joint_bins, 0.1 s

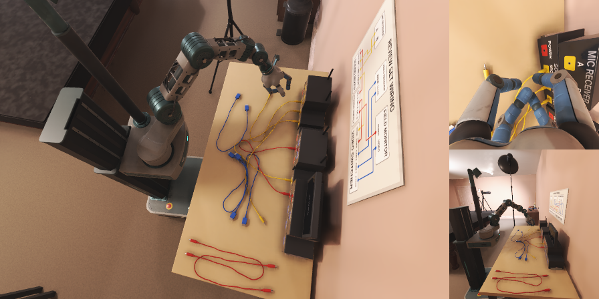R joints -70 34 42 84 22 30 85, 617 385 88, 47 -6 -88, 38 -89 27, 21, tips 0 -20 157, 36 0 159, 0 20 157, 8 0 143. Torso joints 574. Base. Camera 506 -336 1064, -13 36 -92, 99 11 -10

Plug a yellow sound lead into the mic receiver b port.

136 121 129 122 120 146 106 33 128 128 128 128 128 128 128 128 128 128 128 128 128 128 128 128
